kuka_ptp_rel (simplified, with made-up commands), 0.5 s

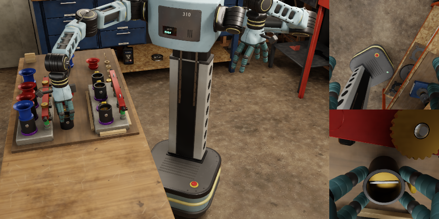R joints 91 27 -104 43 -79 81 -30, 627 -283 920, 0 -1 -100, -70 -72 1, 35, tips 19 -26 131, 19 26 131, -19 26 131, -19 -26 131. L joints 131 83 -100 118 -70 114 9, 355 353 1132, 0 0 -100, 87 -50 0, 112, tips 19 66 131, 19 -66 131, -19 -66 131, -19 66 131. Torso joints 696. Base. Camera 1593 489 1702, -79 -30 -54, -36 93 1

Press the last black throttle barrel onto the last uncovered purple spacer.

R: PTP_REL {A1 -0.35, A2 0.08, A3 0.10, A4 -0.03, A5 0.01, A6 -0.51, A7 -0.57}
R: GRIP(15.4)
R: SET_thumb({thumb_x -0.7, thumb_y 31.1, thumb_z -12.8})
R: SET_index({index_x 0.0, index_y -41.7, index_z -23.9})
R: SET_middle({middle_x 0.0, middle_y -41.1, middle_z -23.5})
R: SET_ring({ring_x 0.0, ring_y 40.7, ring_z -23.4})
L: PTP_REL {A1 -0.03, A2 -0.10, A3 -0.03, A4 -0.10, A5 -0.01, A6 -0.04, A7 -0.01}
